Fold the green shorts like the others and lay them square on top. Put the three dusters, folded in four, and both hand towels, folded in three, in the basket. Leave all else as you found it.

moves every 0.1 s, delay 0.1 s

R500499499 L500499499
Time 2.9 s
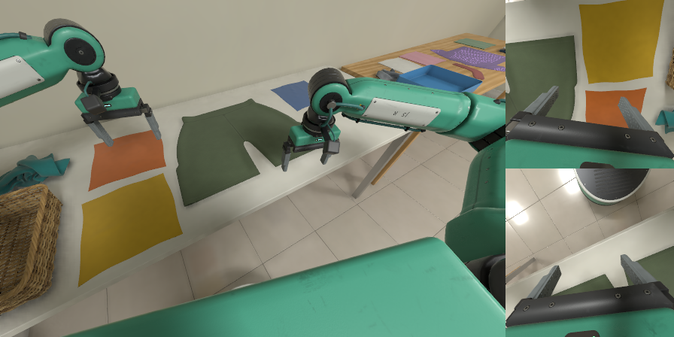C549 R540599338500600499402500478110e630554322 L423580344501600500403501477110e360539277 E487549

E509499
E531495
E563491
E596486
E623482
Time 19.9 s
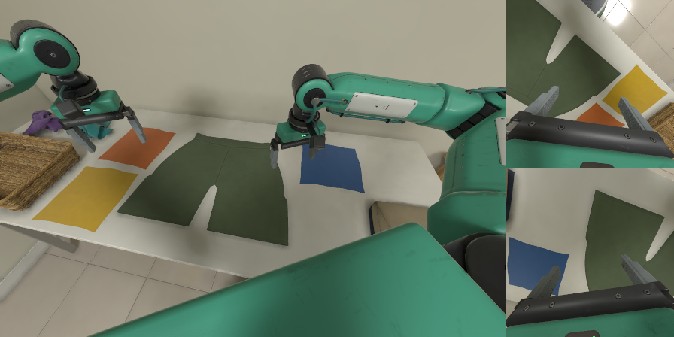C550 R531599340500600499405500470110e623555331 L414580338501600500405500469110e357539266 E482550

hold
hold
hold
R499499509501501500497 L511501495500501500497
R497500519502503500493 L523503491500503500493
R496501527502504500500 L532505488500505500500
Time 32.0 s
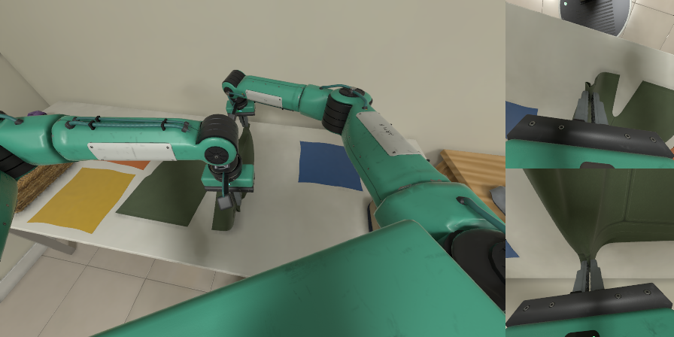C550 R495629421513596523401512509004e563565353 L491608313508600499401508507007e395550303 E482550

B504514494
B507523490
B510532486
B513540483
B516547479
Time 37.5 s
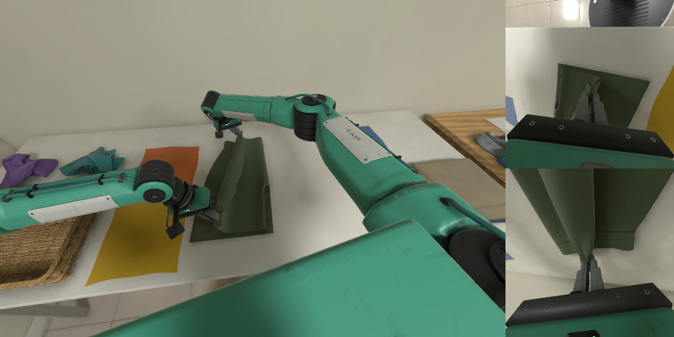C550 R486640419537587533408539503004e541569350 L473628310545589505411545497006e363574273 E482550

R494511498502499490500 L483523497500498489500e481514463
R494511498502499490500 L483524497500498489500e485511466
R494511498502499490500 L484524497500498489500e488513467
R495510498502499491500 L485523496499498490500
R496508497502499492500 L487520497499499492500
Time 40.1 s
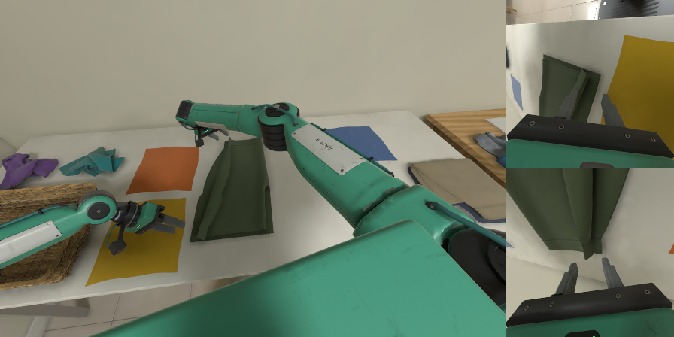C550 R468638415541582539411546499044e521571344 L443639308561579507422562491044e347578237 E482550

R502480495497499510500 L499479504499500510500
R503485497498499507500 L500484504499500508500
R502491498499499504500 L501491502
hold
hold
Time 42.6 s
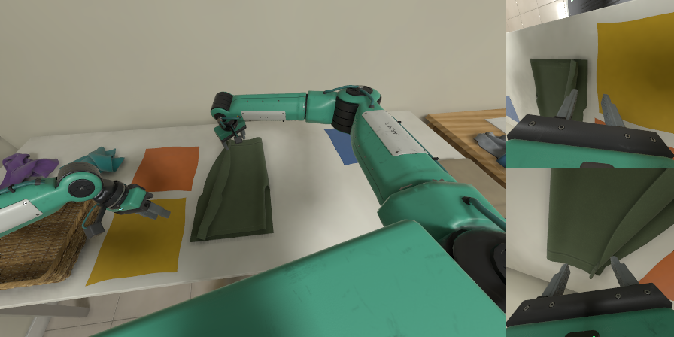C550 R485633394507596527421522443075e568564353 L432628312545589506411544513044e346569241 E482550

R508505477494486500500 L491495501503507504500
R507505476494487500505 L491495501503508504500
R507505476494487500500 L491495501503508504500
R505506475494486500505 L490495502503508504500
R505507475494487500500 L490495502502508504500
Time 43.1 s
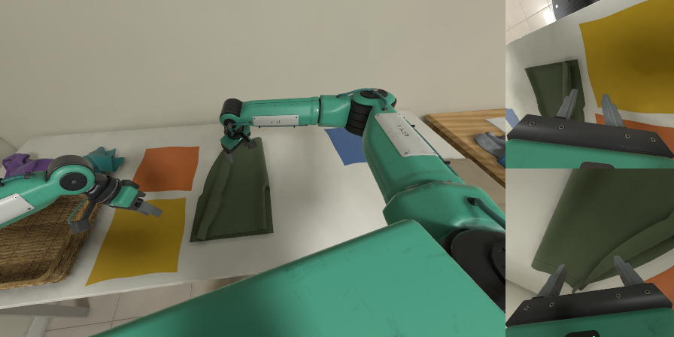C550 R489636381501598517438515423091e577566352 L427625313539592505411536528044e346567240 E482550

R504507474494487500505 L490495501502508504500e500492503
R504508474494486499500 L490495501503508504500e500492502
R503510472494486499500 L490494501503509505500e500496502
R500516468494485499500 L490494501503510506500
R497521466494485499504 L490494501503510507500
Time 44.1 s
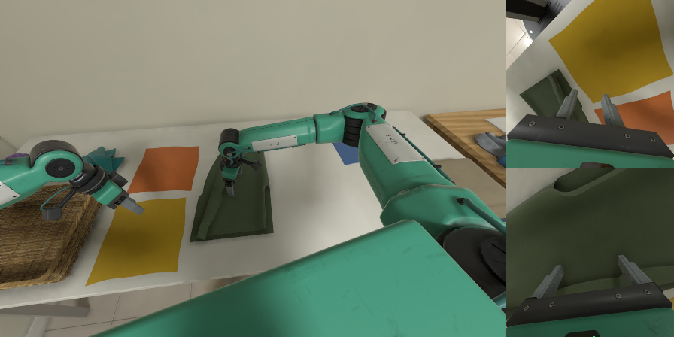C550 R485652356500600500476500403100e576575351 L416620315526597503421520558044e345562240 E482550

L501499500500501500500
L501499499
L501499499
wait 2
R500499500
L501499499
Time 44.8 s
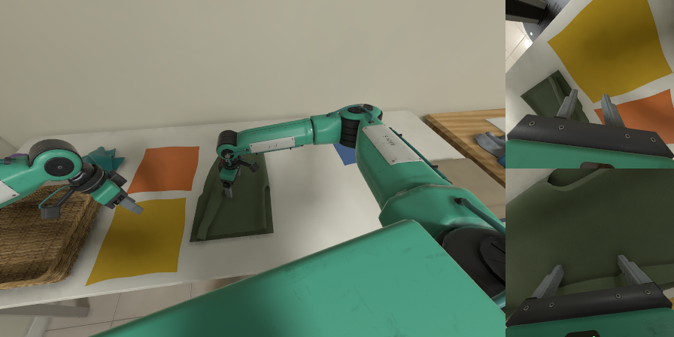C550 R484653355500600500476500403100e575575351 L416620315526596502422520559044e345562240 E482550

hold
hold
R494499499
R487499499
R481500499 L500499499
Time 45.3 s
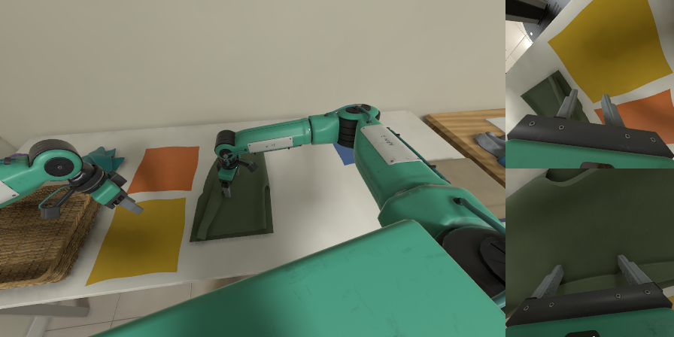C550 R482653355500600500476500403100e573575351 L416620315526597502422520559044e345562240 E482550

R478500499
R478499499
R479499499
R480499499
R480499499
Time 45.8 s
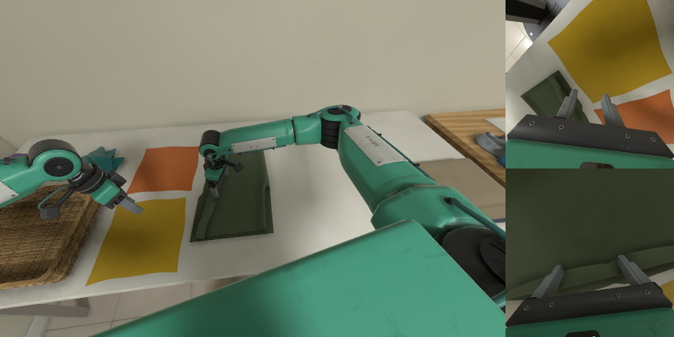C550 R470653355500600500476500403100e562577351 L416620315526596502422520559044e345562240 E482550

R481499500
R482499500
R482499499
R483499499
R484499500
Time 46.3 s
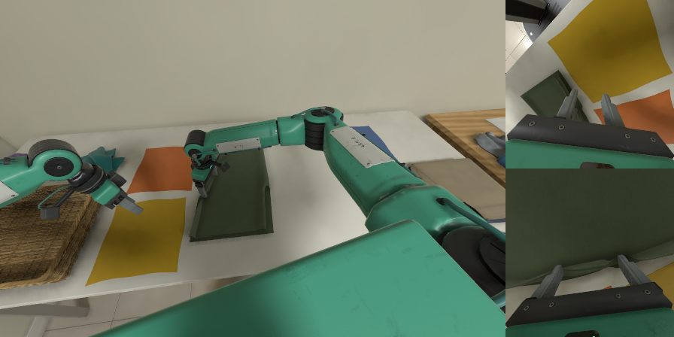C550 R459653355500600500476500403100e551577351 L416620315526596502422520559044e345562240 E482550

R485499500
R485499499
R485499499
R485497499
R486494500
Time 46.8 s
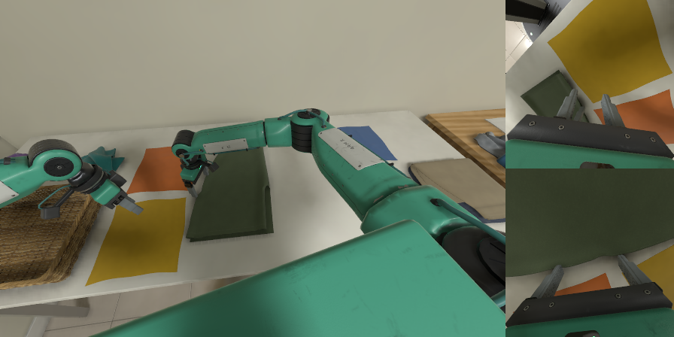C550 R450653356500600500476500403100e542578349 L416620315526596502422520559044e345562240 E482550

R489488500
R492483500
R496480500
R501480501
R503482501
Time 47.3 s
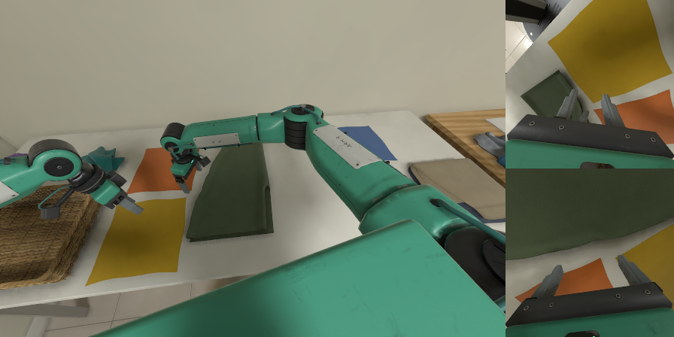C550 R445645356500600500476500403100e537575349 L416620315526596502422520559044e346562240 E482550

R503484501
R503486501
R504489500
R503494499
hold
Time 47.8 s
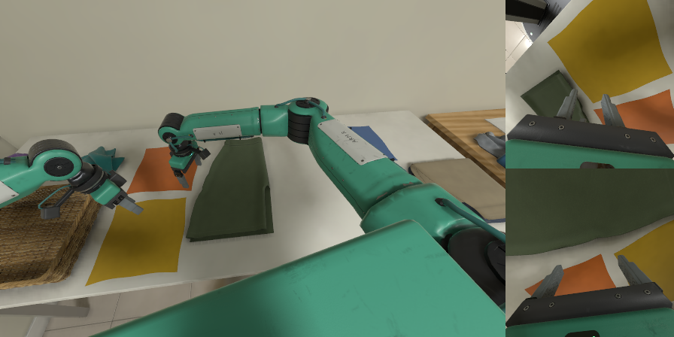C550 R446638357500600500476500403100e538570350 L416620315526596502422520559044e346562240 E482550

hold
B501500499
B507497489
B518492472
L503500503500500501500 B528487456
B533484448
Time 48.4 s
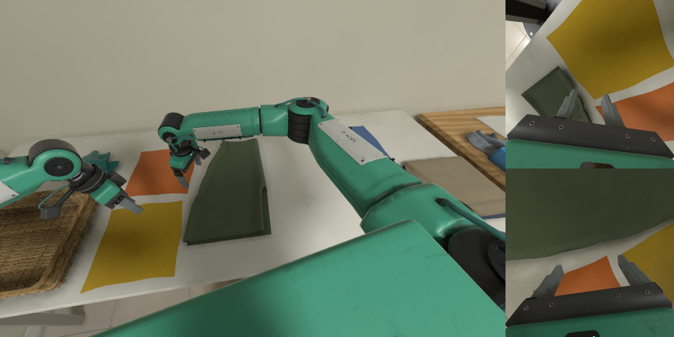C550 R446638358500600501476501403100e539570352 L416620316526596503422520559044e346562243 E482550

B533483448
B527487457
B516493474
hold
hold
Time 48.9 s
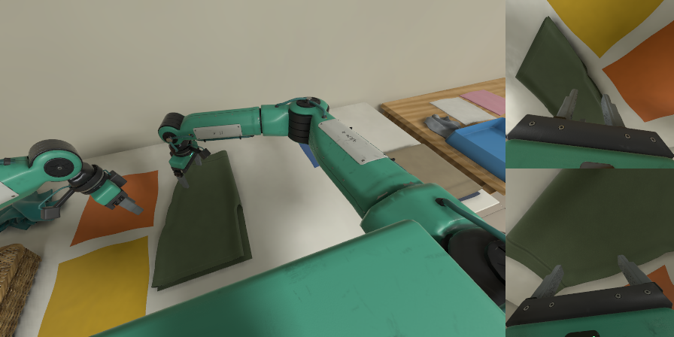C550 R446639355500600500476499403100e538570348 L416620313525597502421519559044e345562238 E482550

hold
hold
hold
hold
hold
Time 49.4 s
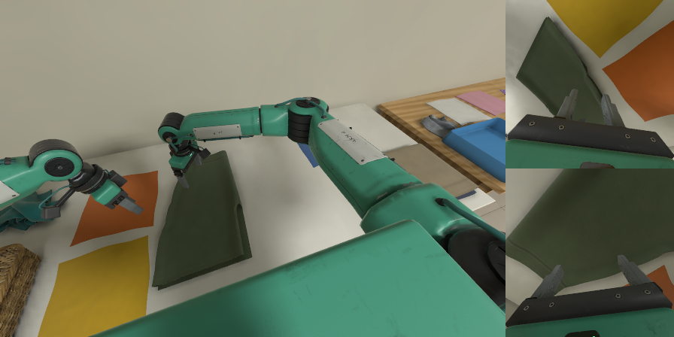C550 R446638357500600500476500403100e538570350 L416620315526597503422519559044e346562240 E482550

hold
hold
hold
R506498503500504501497 L501499503501501500500
R511497506499509502500 L500499507
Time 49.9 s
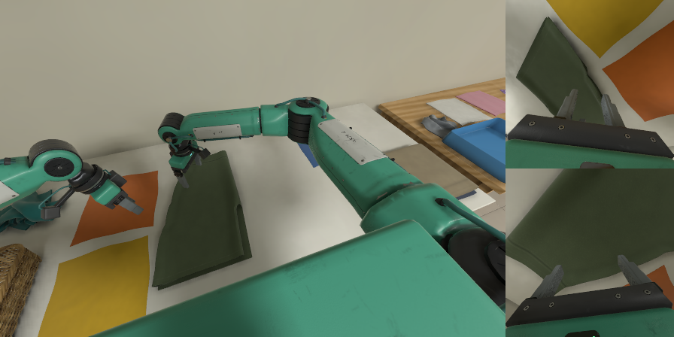C550 R446638357500600500476500403100e538570350 L416620315526597503421519559044e346562240 E482550

R515497509499513502497 L499499511502502501500
R518497510499516502493 L499500513502503501500
R519497511499517503500 L499501514502503501500
R518497511498517503496 L499501514502503501500
R517497511498517502500 L500500514503503501500
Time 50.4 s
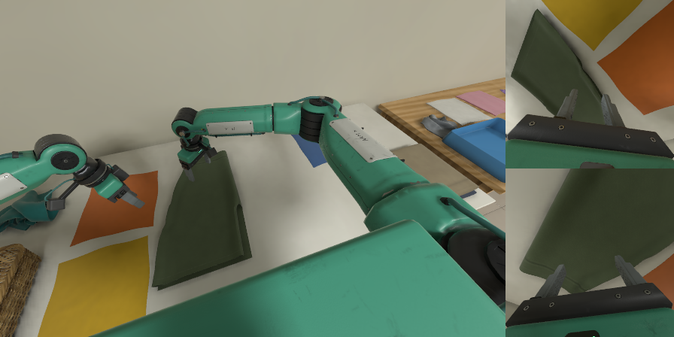C550 R454637362496600499452497412090e548571352 L415621321525597505424517563044e347563244 E482550

R516498511498517502496 L501501514503503500500
R516498511498517502500 L500502514502503500500
R516498511498517502496 L501502514502503501500
R515498511499517501500 L502501515502503501500
R514498510498516501497 L502501515502503501500
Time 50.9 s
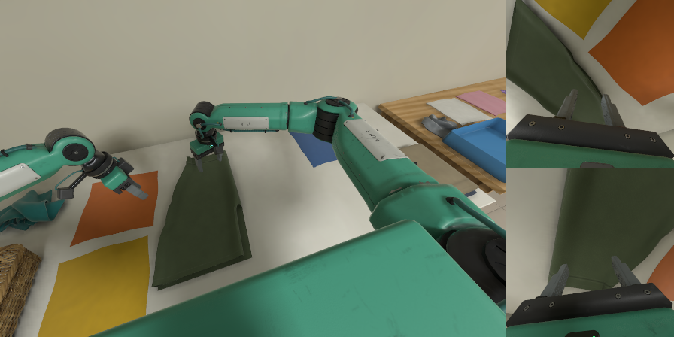C550 R462636368492600497426492433078e558572352 L414622329525597507428514568044e348564249 E482550

R513498510498516501500 L502502515502503501500
R512498511498517501496 L502503515502503500500e506500514
R510498510498517501500 L503503515502504500500
R509499509498516501496 L502503515502504501500
R509499509498516501500 L503503515501503501500
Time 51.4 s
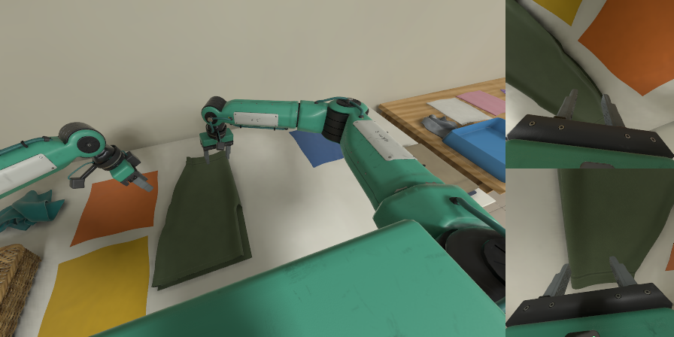C550 R468636374489599497409489460071e564572352 L415624338525597508432511573044e351564256 E482550

R508499509498517500496 L503503515501503500500
R506499508497517500500 L503503515501504500500
R504499508497517500497 L503503515501504500500
R502499507498516500500 L503503515501504501500
R501499507498516501500 L503503515501504501500
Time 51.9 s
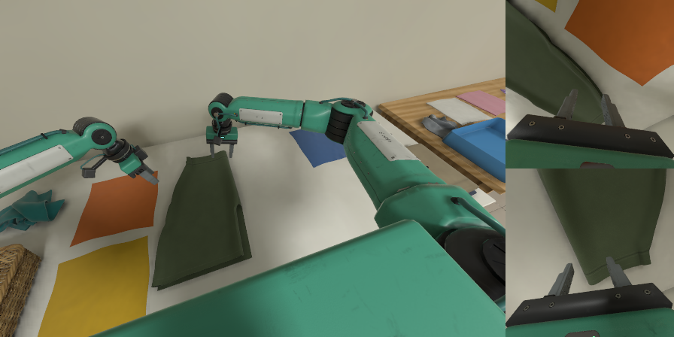C550 R472636379488599496401487492060e567573352 L416626347525597508438510578044e355566263 E482550

R500499507497517501500 L504504515500504500500
R500500507497517500496 L504504516500503500500
R499501507497516499500 L505505516501504500500
R499501507497516500500 L505505516501504500500
R499501507497516500500 L506506517500504501500
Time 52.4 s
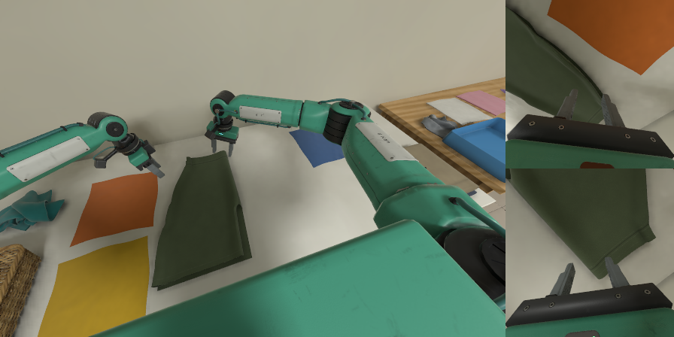C550 R471636384486599494404488524056e565574352 L417629356525597507444509582044e360568271 E482550

R500502507497516500497 L507506517500504501500e515500520
R500503507496516500500 L508507517501505500500
R499503507496516500500 L508506517501505500500
R498503507496517499500 L509507517500504500500
R499504507496517499496 L509508517500504500500
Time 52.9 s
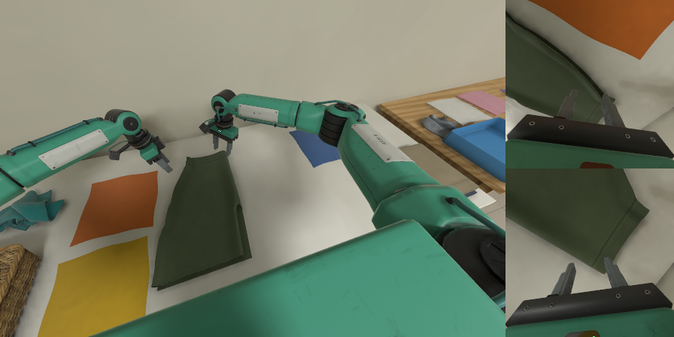C550 R471638388485599492416491553053e563575351 L421633365526597504451509587044e367570280 E482550

R499505507495516500500 L509509517501505501500
R499505507495516500500 L510509517501505501500
R498505507496516499500 L511509518500505500500
R498505507496516499497 L511509518500505500500
R498506508495516500500 L511509518501505500500
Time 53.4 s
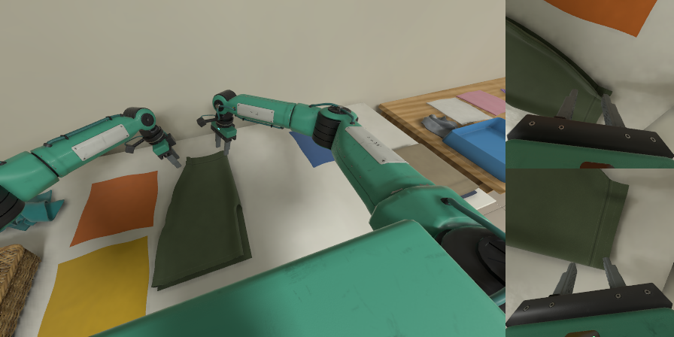C550 R469641393483598488437499577049e558577351 L426639375526597502460509591044e377573289 E482550

R498506508495516500500 L511509518501505501500
R498505507496515499500 L510509516501505501500
R499505506496513499500 L509508514501504500500
R499504504497510500500 L507506511500503500500
R499502502498507500497 L505504507500502500500
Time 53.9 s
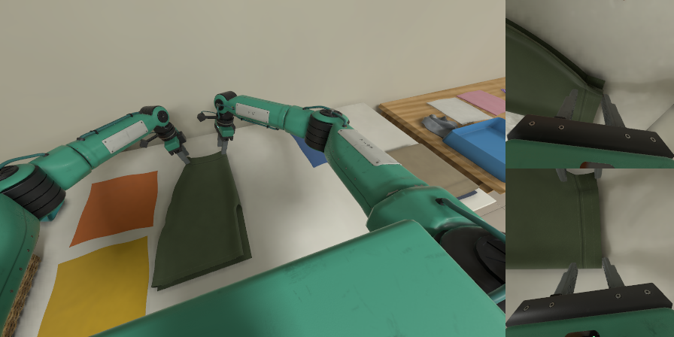C550 R468645397481597484462507592046e553579350 L431644385526597500468509594044e390576297 E482550

R500500501499504500497 L503501503
R500499499500502500497
L501499499
hold
hold
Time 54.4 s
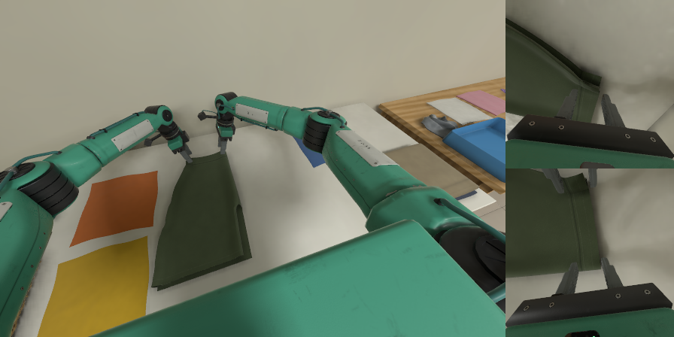C550 R468646398480597484469509595043e552580350 L433646388526597499470509595044e393577299 E482550

hold
L506500501
R500500499 L511501503
R500502500 L514502503
R500503499 L513504503
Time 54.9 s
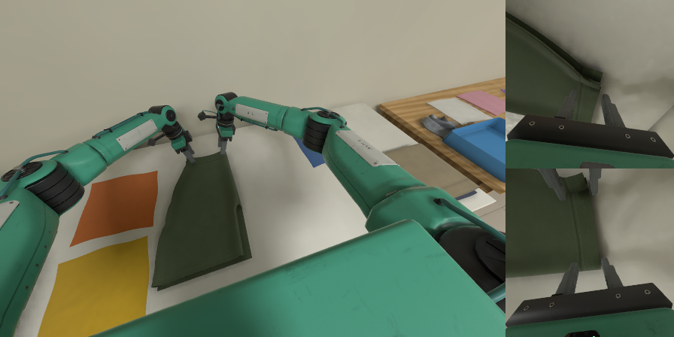C550 R468646398480597484469509595043e552580350 L436646389526597499470509595044e396578301 E482550

R499504498 L509506502e514501507
R499505498 L504507500
R499507499 L498508498
R499508499 L493509496
R500508498 L488506495
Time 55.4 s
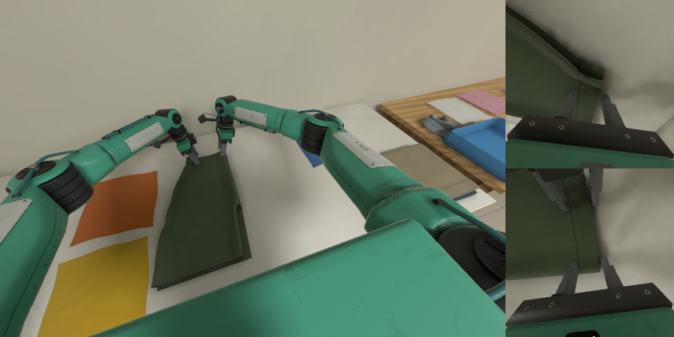C550 R467650398480597484469509595043e551581349 L438651389526597499470509595044e399579302 E482550

R500506498 L487504495
R500506499 L490503496
R500507499 L496504497
R501507499 L499504498
R501505499 L500503499
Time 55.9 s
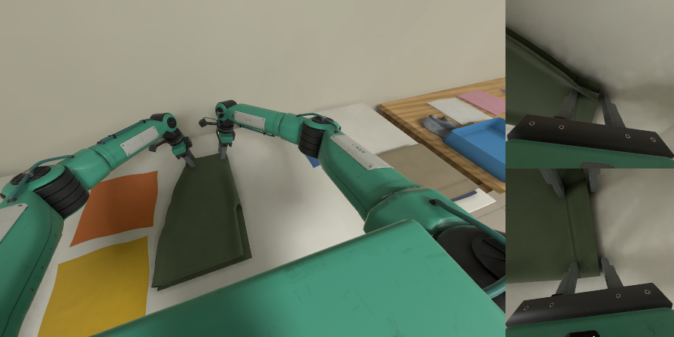C550 R467654398480597484469509594043e550583348 L434654388526597499470509595044e397581300 E482550

R501502499 L500503498
hold
hold
R500501499
R500502499500500500493 L500502498500501501492
R501502497 L500502497
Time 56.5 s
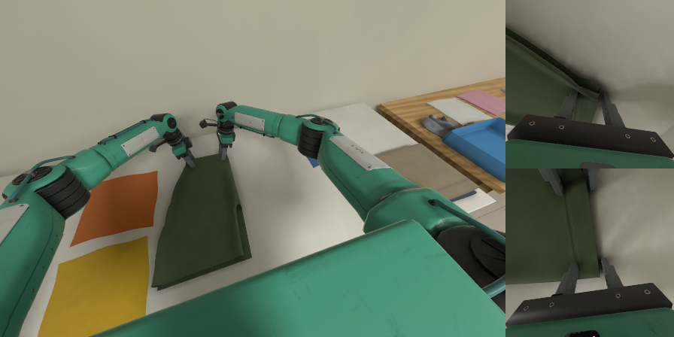C550 R467656398479597484469509595043e549584348 L434654388526596499470509595044e397581301 E482550

R502501496501499500487 L500503496501500500490
R502502496 L501503496501500500490
R502502496500500500490 L501503495500500501490
R502502495500501500490 L501503495500500501490
R502502496500500500490 L500504495500500500492
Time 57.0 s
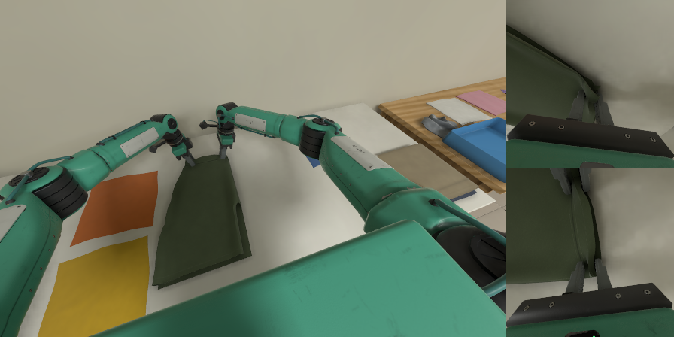C550 R467655397479597484468509594019e550585349 L434654387526597499471509595018e395581300 E482550

R502502496500500499491 L501504494
R502503495500500499495 L501504494500500500494
R502503495500500500494 L500504494500500500494
R503503495 L500504495500500501495
L500504496499500501495
